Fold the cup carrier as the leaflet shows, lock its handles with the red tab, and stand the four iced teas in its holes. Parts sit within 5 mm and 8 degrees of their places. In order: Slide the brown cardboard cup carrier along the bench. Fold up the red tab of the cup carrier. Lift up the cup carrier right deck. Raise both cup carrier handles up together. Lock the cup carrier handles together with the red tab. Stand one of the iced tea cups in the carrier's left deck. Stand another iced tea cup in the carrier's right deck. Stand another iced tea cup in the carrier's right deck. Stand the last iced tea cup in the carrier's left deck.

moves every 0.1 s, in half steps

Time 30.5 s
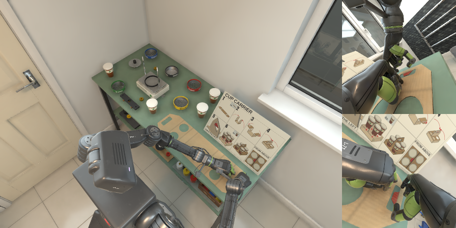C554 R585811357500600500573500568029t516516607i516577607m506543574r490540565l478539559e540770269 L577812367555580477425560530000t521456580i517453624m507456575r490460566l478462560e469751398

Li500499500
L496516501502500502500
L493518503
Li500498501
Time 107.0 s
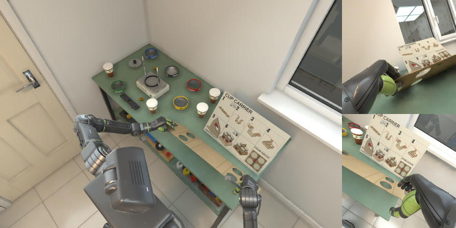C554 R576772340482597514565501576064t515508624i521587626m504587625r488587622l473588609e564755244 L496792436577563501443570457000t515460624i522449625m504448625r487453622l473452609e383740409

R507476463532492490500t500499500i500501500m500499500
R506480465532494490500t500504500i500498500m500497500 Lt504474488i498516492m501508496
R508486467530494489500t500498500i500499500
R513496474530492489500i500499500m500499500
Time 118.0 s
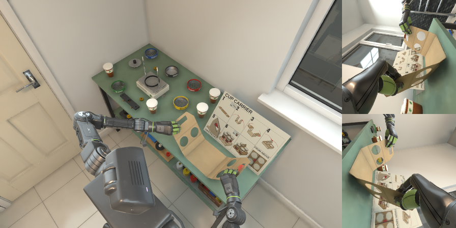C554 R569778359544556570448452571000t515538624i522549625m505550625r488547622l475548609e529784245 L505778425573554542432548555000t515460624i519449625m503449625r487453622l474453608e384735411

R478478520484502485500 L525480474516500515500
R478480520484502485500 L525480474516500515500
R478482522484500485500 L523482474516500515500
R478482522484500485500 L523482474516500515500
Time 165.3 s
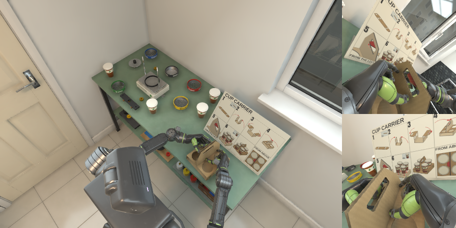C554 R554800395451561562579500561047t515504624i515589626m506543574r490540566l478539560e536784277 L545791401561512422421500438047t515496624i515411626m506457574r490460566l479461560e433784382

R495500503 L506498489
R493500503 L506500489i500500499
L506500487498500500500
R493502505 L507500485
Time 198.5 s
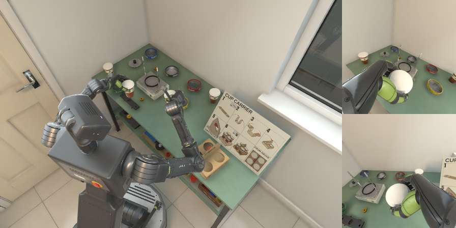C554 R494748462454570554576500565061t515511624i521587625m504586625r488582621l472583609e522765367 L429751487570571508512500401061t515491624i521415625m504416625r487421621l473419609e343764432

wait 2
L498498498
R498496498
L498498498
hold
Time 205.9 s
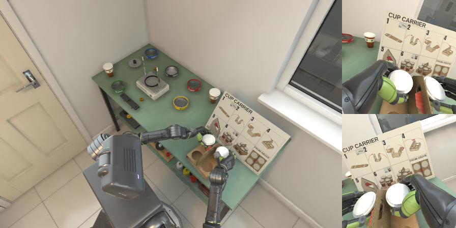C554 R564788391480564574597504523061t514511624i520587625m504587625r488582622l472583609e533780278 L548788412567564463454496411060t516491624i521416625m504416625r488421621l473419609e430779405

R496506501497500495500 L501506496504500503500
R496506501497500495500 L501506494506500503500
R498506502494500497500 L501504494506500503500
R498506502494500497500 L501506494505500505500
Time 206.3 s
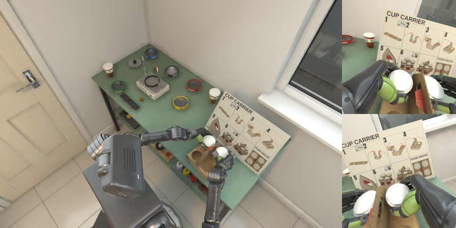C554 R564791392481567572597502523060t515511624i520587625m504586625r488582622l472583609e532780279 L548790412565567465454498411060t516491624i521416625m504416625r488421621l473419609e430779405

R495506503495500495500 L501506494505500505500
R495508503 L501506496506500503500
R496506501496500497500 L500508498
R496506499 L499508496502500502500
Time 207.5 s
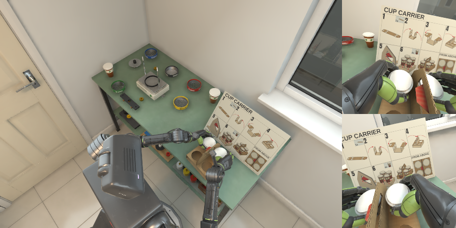C554 R563795393483570570597500523060t516511624i521587625m504586625r487582622l472583609e531781280 L549794411563571468454500411060t516491624i521416625m504416625r488421621l473419609e432780403

hold
Lt500479498m501504499
hold
L498498500
L498500500
L498502500
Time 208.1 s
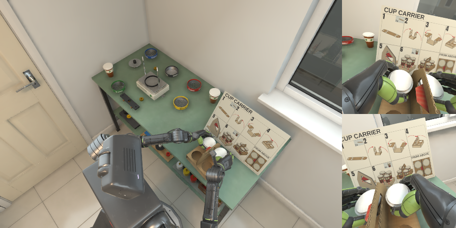C554 R563795393483570570597500523060t515511624i521587625m504586625r487582621l472583609e531781280 L549794411563570468454500411060t516491624i521416625m504416624r488421621l473419609e432780403

L498506498
L498496498
hold
hold
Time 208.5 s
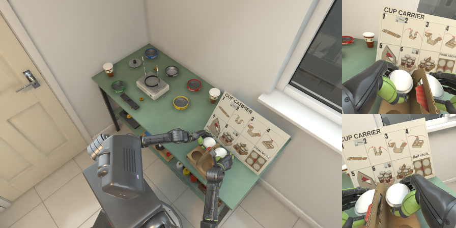C554 R563795393483570570597500523060t515511624i521586625m504586625r487582621l472583609e531781280 L549794411563571468454500411060t516491624i521416625m505416624r488421621l473419609e432780403

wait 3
R498498498t500514499i500492500m500497500r501499500 Lt500486499i499508500m500503500
Rt500503500i500498500m500499500r500499500 Lt500497500i500502500m500501500r500501500
Rt500498500i500501500m500502500r500502500l500502500 Lt500502500i500499500m500498500r500498500l500498500
Rt500497500i500503500m500504500r500504500l501501500 Lt500503500i500497500m500496500r500496500l500496500
Rt500492500i500506500m500507500r500509500l500505500 Lt500506500i500494500m500493500r500492500l500494500
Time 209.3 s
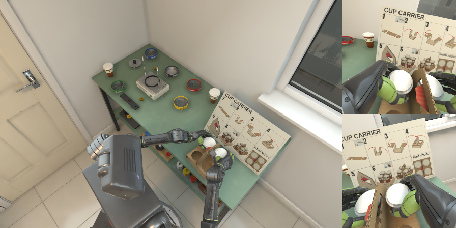C554 R563795393484570570597500523066t514508624i521590625m504589625r488585621l472585610e531781280 L549794411563570468454500411066t515494624i521413625m504413625r488418621l473416609e432780403

Rt501485499i500510500m500511500r500513500l500511497 Lt500513500i500489500m500489501r500485500l500487497
Rt501488500i500510500m500507500r500512500l500510497 Lt500510500i500490500r500487500
Rt500494500i500504500r500507500l500508497 L500500500t500505500i500494500r500490500
Ri500499500 Lm500498500l500497499
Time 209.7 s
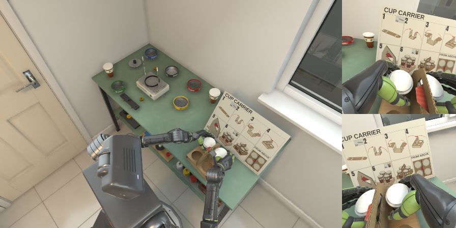C554 R563795393484570570597500523088t515495624i521599625m504598625r487598622l472596607e531781280 L549794411563570468454500411087t515505624i521402625m504403625r488403621l472404606e432780403

Rt500501500 Lt500499500l500498499
Li500501500
hold
hold
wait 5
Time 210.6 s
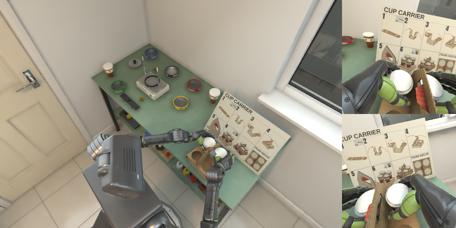C554 R563795393484570570597500523086t515496624i521597625m504598625r487598622l472598606e531781280 L549794411563570468454500411086t515504624i521403625m504403625r488403621l473405607e432780403

R499492496 L496492499
R499484494 L494484501
R502472490 L489474504
R503464484 L487466506
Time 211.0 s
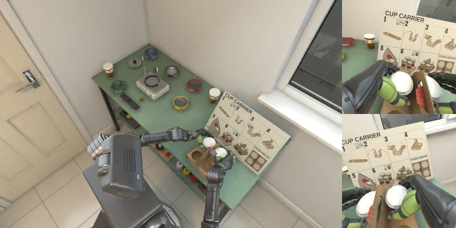C554 R564790391484570570597500523086t515496624i521597625m504598625r487598622l472598606e532781280 L547790412563570468454500411086t515504624i521403625m504403625r488402621l473405607e431779404

R501458482 L487462506
R504454480 L485458503
R504444478 L482450507
R504434476e529480495 L482442509
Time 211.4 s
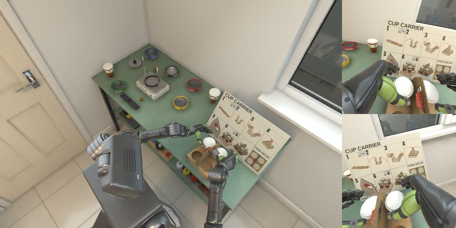C554 R564781388484570570597500523086t515496624i521597625m504598625r487598622l472598606e535778278 L544782413563570468454500411086t515504624i521403625m504403625r488402621l473405607e430777407

R505428474 L480436509
R507428471500502500500 L478432508
R511434461500504500500 L473432505500496502500
R514442454500508500500 L467436502500494502500e502478525
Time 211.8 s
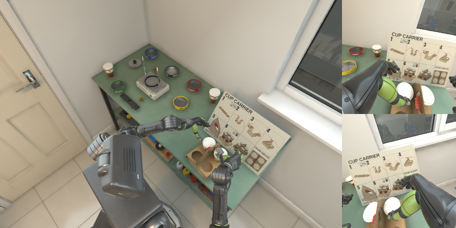C554 R567765380485570570598500521086t515496624i521597625m504598625r487598622l472598606e541774277 L539766415564571469456500410086t515504624i521403625m504403625r488402621l473405607e431773412

R520450445498512500500 L458440498500490500500
R523456439498514500500 L450446493500486500500
R523458439500516500500e517482471 L449452491500484500500
R520462443500514502500 L451456491500484500500
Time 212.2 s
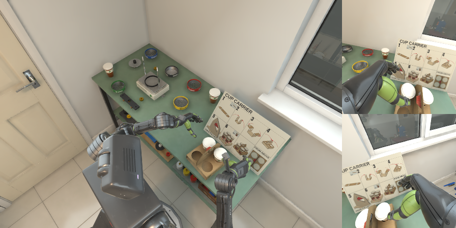C554 R572755367493570571600500510086t515496624i521597625m504598625r487598622l472598606e545771271 L528755414567571476466500406086t515504624i521403625m504403625r488402621l473405607e429771415

R516472458498510500500 L462466495500488500500
R511482474498506500500 L474480495500492500500
R504490489500504500500 L488490498
hold
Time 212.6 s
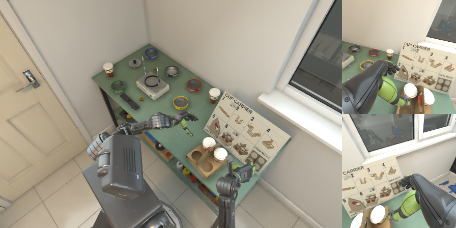C554 R574752362496571571600500505086t515496624i521597625m504598625r487598622l472598606e546769268 L524751414568571480471500404086t515504624i521403625m504403625r488402621l473405607e429770416

R498498500
hold
hold
B500506505
B500516515
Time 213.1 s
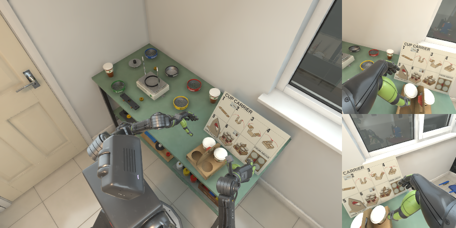C554 R574752363496570571600500506086t515496624i521597625m504598625r487598622l472598606e546769269 L523751414568571480471500404086t515504624i521403625m504403625r488402621l473405607e428770417

B500528526
B500538535
B500547542
B500553548
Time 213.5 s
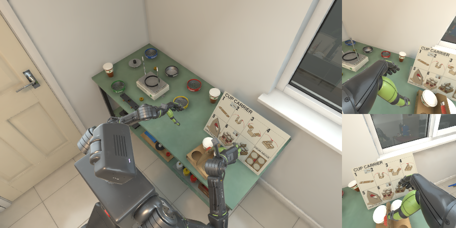C554 R558752388489571570599500516086t515496624i521597625m504598625r487598622l472598606e540769292 L502751434569571487481500402086t515504624i521403625m504403625r488402621l473405607e407770426

B499557552
B499559554
L497496495 B499559554
B499556551
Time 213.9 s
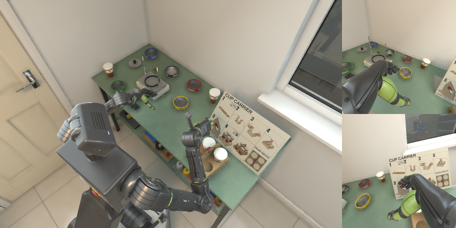C554 R527752424478571567595500532086t515496624i521597625m504598625r487598622l472598606e525769326 L464751461571571498497500400086t515504624i521403625m504403625r488402621l473405607e373770437

B499551547
B499544541
B500535533
B500525523
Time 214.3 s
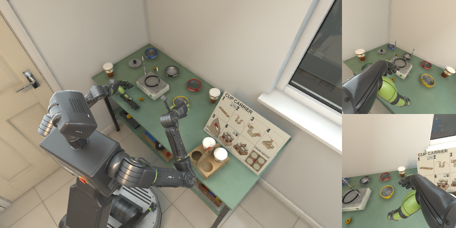C554 R499752449470571564590500543086t515496624i521597625m504598625r487598622l472598606e510769351 L432751477571570507510500401086t515504624i521403625m504403625r488402621l473405607e345770442

B500514512
B502506506
B507507513
B515516527
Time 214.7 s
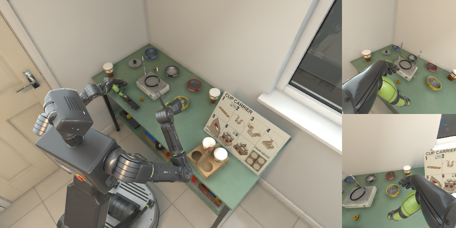C554 R493752453468570563589500546086t515496624i521597625m504598625r487598622l472598606e507769358 L426751479570571509513500401086t515504624i521403625m504403625r488402621l473405607e338770443

B523526542
B530535554
B534541563
B537544568
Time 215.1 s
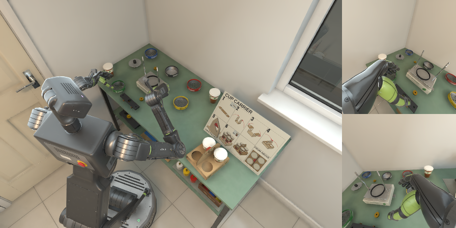C554 R468752486457571557580500560086t515496624i521597625m504598625r487598622l472598606e497769393 L397751501568571521530500404086t515504624i521403625m504403625r488402621l473405607e317770449

B538545570
B537544569
B533540564
R499496494 B529535556
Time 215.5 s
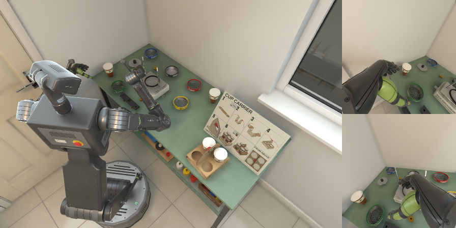C554 R429752520447571546566500575086t515496624i521597625m504598625r487598622l472598606e477769434 L356752520562571534548500413086t515504624i521403625m504403625r488402621l473405607e290770453

B524528545
B517519531
B509510516
hold
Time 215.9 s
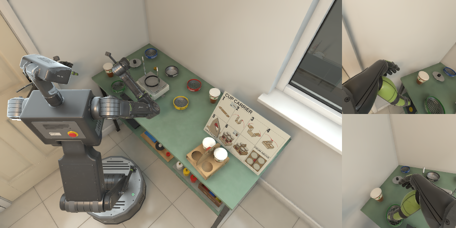C554 R407752533443571541558500582086t515496624i521597625m504598625r487598622l472598606e465769453 L335752526558570540557500418086t515504624i521403625m504403625r488402621l473405607e276770452

hold
hold
hold
hold
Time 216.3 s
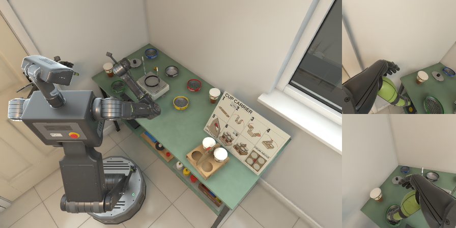C554 R409752532442570541558500582086t515496624i521597625m504598625r487598622l472598606e464769453 L336751525558571540557500418086t515504624i521403625m504403625r488402621l473405607e276770452

hold
hold
hold
hold
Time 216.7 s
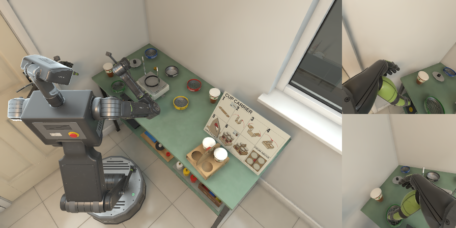C554 R408752533442571541558500582086t515496624i521597625m504598625r487598622l472598606e464769453 L336751525558571540557500418086t515504624i521403625m504403625r488402621l473405607e276770452

R498498500t500499500i500501500m500501500r500501500l500501500
R492504511t500492499i500505500m500509500r500509500l500506496
R482512523500498500500t500492499i500505500
R468520543500496500500i500504500
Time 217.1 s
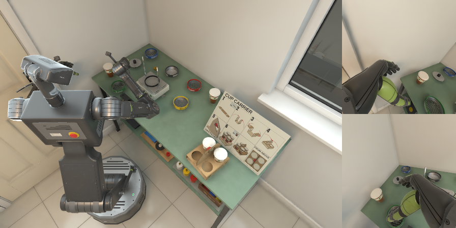C554 R406754536442571540557500582096t515490624i521602625m504605625r487605622l472600604e463769454 L336751525558571540557500418086t515504624i521403625m504403625r488402621l473405607e276770452

R456524561500494500500i500504499
R448528572500492500500
R446528576502492500500
R443526577502494500500
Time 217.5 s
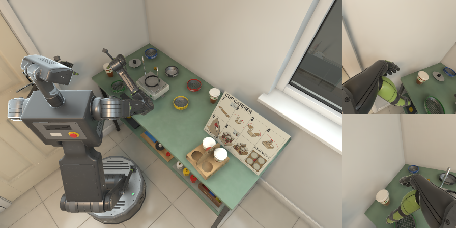C554 R396760551440571537553500585096t515488623i521606624m504606625r487607622l473601604e453769462 L336751525558571540557500418086t515504624i521403625m504403625r488402621l473405607e276770453

R443526577502494500500
R446532574500494500500
R451540570500494500500e453480536
R457546559502494500500
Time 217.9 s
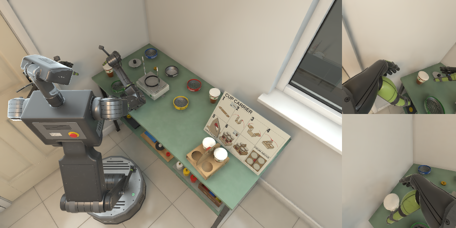C554 R384768568438571533548501588096t515488623i521606624m504606625r487607622l473601604e441765471 L336751525558571540557500418086t515504624i521403625m504403625r488402621l473405607e276770453

R463550546502496500500
R470546531
R476538518
R484526509
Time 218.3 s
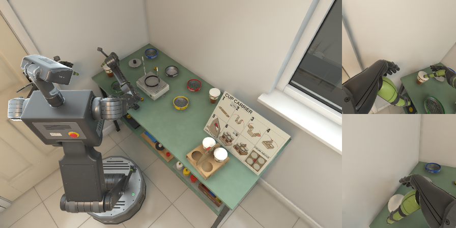C554 R377778576437571533546500589096t515488623i521606624m504606625r487607622l473601604e433764473 L336751525558571540557500418086t515504624i521403625m504403625r488402621l473405607e276770453

R491516503
R498506500
hold
hold
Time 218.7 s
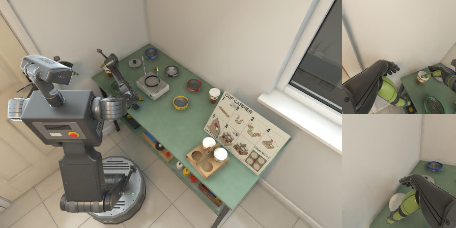C554 R375781577437571533547500588096t515488623i521606624m504606625r487607622l473601604e432764473 L336751525558571540557500418086t515504624i521403625m504403625r488402621l473405607e276770453

R502508498
R502518498
R500530498
R498536498
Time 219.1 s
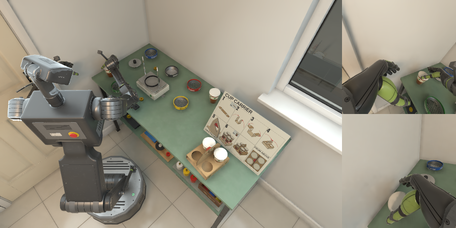C554 R375785577437570533547500588096t515488623i521606624m504606625r487607622l473601604e431766472 L336751525558571540557500418086t515504624i521403625m504403625r488402621l473405607e276770453

R498540498
R498538500
R500532500
R500522498
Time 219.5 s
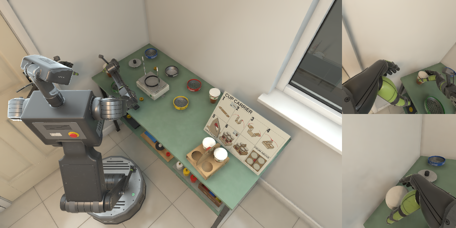C554 R375794577437570533547500588096t515488623i521606624m504606625r487607622l473601604e429767471 L336751525558571540557500418086t515504624i521403625m504403625r488402621l473405607e276770453

R500510498
hold
hold
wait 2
Rt500511501i500488501m500488500r500488500l500489505
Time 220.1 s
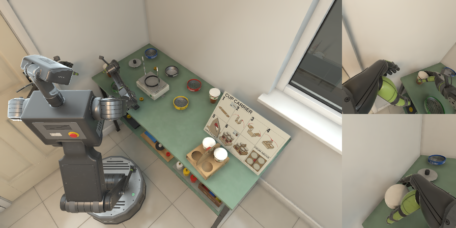C554 R375795577437571533547500588096t515488623i521606624m504606625r487607622l473601604e429768471 L336751525558571540557500418086t515504624i521403625m504403625r488402621l473405607e276770453

hold
Rt500514500i500487500m500488500r500489500l500489504
Rt500512500i500489500m500488500r500489500l500489501
Rt500513500i500487500m500488500r500488500l500495500
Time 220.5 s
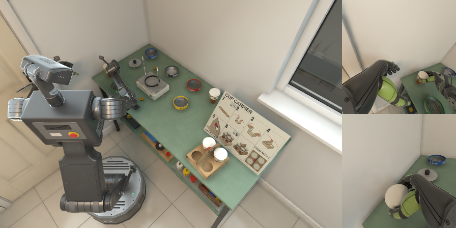C554 R375795577437570533547500588068t515505624i521587625m504589625r487589622l473584610e429768471 L336751525558571540557500418086t515504624i521403625m504403625r488402621l473405607e276770453

Rt500507500i500494500m500488500r500489500l500496500
Rt500499500i499500500m500495500r500495500l500499500
Rt500504500i500498500m500501500r500496500l500498500
Rt501514500i500494500m500499500
Rt501522498i500490499m500497499
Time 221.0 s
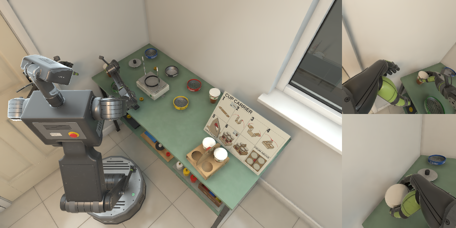C554 R375795577437571533547500588062t515508624i521585625m504585625r488580622l473581609e429768471 L336751525558571540557500418086t515504624i521403625m504403625r488402621l473405607e276770453

Rt501522498i500489499m500494499
Rt501521498i500487499m500493499r500497499l500499500
Rm500492499
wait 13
R502496498
hold
hold
R503486496
R503474496
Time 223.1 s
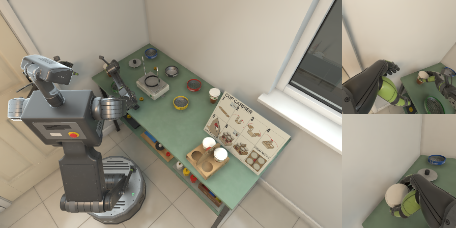C554 R375795577437571533547500588060t515509624i521584625m504584625r487580621l473581609e429768471 L336751525558571540557500418086t515504624i521403625m504403625r488402621l473405607e276770453

R502458498e510486510
R503444496
R505434493
R511432486
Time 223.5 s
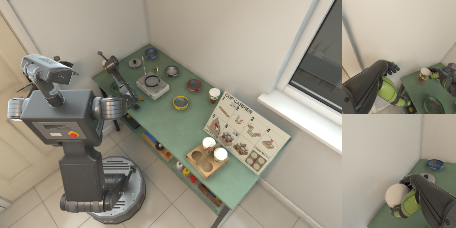C554 R375784576437570533547500588060t515509624i521584625m504584625r487580621l473581609e431765472 L336751525558571540557500418086t515504624i521403625m504403625r488402621l473405607e276770452

R518426477
R524424468e540486505
R525424462e546484506
R528424458e540486503
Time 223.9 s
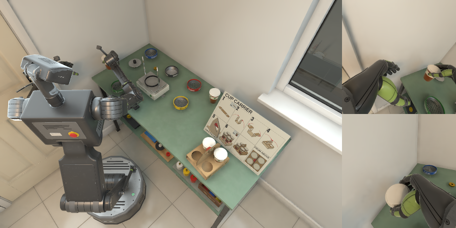C554 R380768570437570533547500588060t515509624i521584625m504584625r487580621l473581609e439763473 L336751525558571540557500418086t515504624i521403625m504403625r488402621l473405607e276770452

R532434455
R537444450500500500500
R542460438500502500500
R547470431500504500500
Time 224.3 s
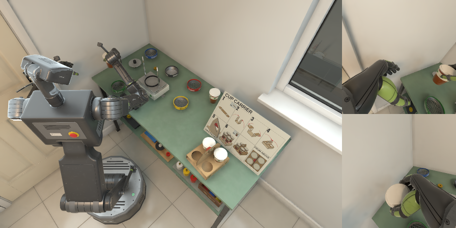C554 R387756559438570534548500588060t515509624i521584625m504584625r487580621l473581609e448763470 L336751525558571540557500418086t515504624i521403625m504403625r488402621l473405607e276770452

R549478430500504500500
R550480428500504500500e551506464
R550480428498504500500
R550480428498504500500
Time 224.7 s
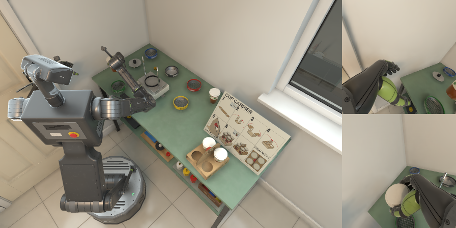C554 R398752544439571536551500586060t515509624i521584625m504584625r487580621l473581609e459765462 L336751525558571540557500418086t515504624i521403625m504403625r488402621l473405607e276770452

R547482431500504500500
R544482437500504500500
R533486451
R520490467498502500500
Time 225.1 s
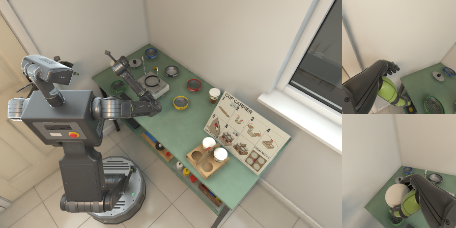C554 R407748531440570538553499585060t515509624i521584625m504584625r487580621l473581609e467766454 L336751525558571540557500418086t515504624i521403625m504403625r488402621l473405607e276770452

R511496484
hold
hold
hold
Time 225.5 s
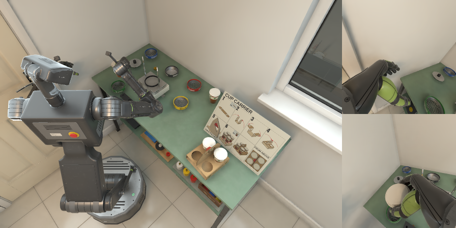C554 R408748529440571538554500584060t515509624i521584625m504584625r487580621l473581609e468766453 L336751525558571540557500418086t515504624i521403625m504403625r488402621l473405607e276770452

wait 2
R498496498
Rt500521498i499487500m501493499r501498500
R498498498
hold
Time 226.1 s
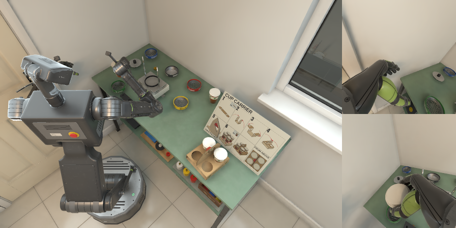C554 R408748529441571538554500584060t514509624i521584625m504584625r488580621l473581609e468766453 L336751525558571540557500418086t515504624i521403625m504403625r488402621l473405607e276770452

hold
hold
B499498497
B494493487
B487485472
